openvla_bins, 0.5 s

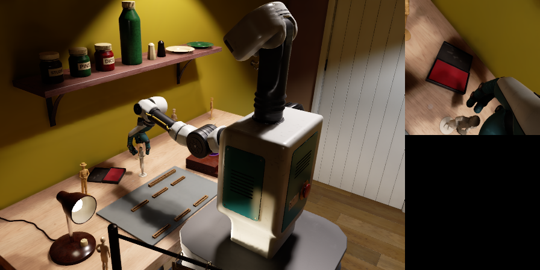R -260 70 1477, 13 92 37, -93 -2 38, 44, tips 15 17 124, 24 77 125, 6 76 126, -10 40 66, -21 39 59. Base. Camera 1684, 2 -91 -42

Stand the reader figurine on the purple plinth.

128 128 128 128 128 128 68 128 133 128 128 121 128 128 122 128 128 128 128 128 128 128 128 128 128
